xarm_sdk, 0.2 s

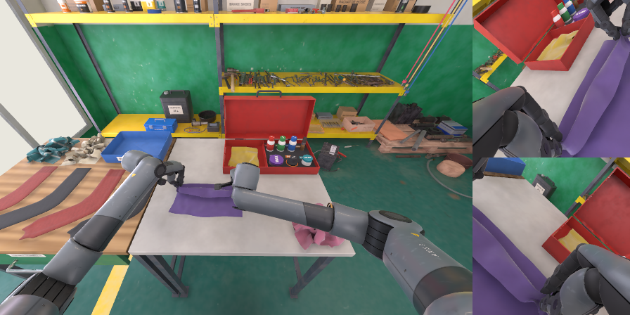R 587 1 880, 1 0 -100, 99 13 1, 0, tips 17 37 123, 24 51 125, 6 51 124, -14 43 56. L 614 242 884, 0 1 -100, -85 53 0, 0, tips 15 -35 123, 24 -48 124, 6 -45 123, -14 -43 56. Base. Head 0 42. Camera 134 0 1462, 74 0 -67, 0 -100 0
right.set_servo_cartesian([587.3, 1.2, 879.6, 179.4, -0.1, 97.7])
right.set_gripper_position(0)
right.move_thumb(17.4, 37.0, 123.3)
right.move_index(23.8, 51.4, 125.1)
right.move_middle(5.6, 50.6, 123.9)
right.move_ring(-13.6, 43.0, 56.2)
left.set_servo_cartesian([614.5, 241.7, 883.6, 179.7, 0.4, -122.0])
left.set_gripper_position(0)
left.move_thumb(15.1, -35.0, 123.4)
left.move_index(23.6, -48.4, 124.3)
left.move_middle(5.6, -44.7, 122.6)
left.move_ring(-13.5, -42.6, 56.5)
base.move(0.0, 0.0, 0.0)
head.move(0.1, 42.1)

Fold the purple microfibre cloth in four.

right.set_servo_cartesian([576.7, 0.9, 872.1, 179.6, 0.0, 97.7])
right.move_thumb(22.4, 72.5, 105.3)
right.move_index(21.9, 31.5, 115.9)
right.move_middle(5.6, 34.7, 113.9)
right.move_ring(-13.4, 42.5, 56.3)
left.set_servo_cartesian([604.8, 241.6, 875.9, 179.7, 0.3, -122.1])
left.move_thumb(21.3, -70.8, 106.0)
left.move_index(21.5, -28.9, 115.0)
left.move_middle(5.6, -30.9, 113.4)
left.move_ring(-13.4, -42.2, 56.8)
base.move(-0.1, 0.0, 0.0)
head.move(0.0, 42.0)
